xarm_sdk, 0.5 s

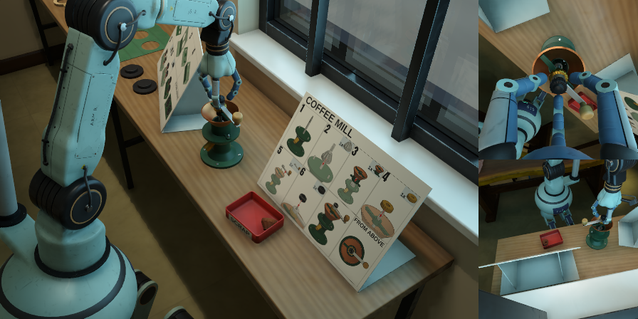R 461 40 209, 0 0 -100, 8 -100 0, 42, tips 0 -29 146, 25 14 146, -25 15 146. Camera -315 -752 988, 54 50 -67, 68 -74 -1
arm.set_servo_cartesian([461.3, 40.4, 209.0, -179.9, -0.3, 4.8])
arm.set_gripper_position(250)
arm.move_thumb(0.0, -28.8, 146.1)
arm.move_index(25.1, 14.1, 146.3)
arm.move_middle(-25.0, 14.8, 146.2)

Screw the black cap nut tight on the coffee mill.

arm.set_servo_cartesian([461.2, 40.5, 209.0, -180.0, -0.3, 64.4])
arm.set_gripper_position(252)
arm.move_thumb(0.0, -28.6, 146.1)
arm.move_middle(-25.1, 14.9, 146.1)
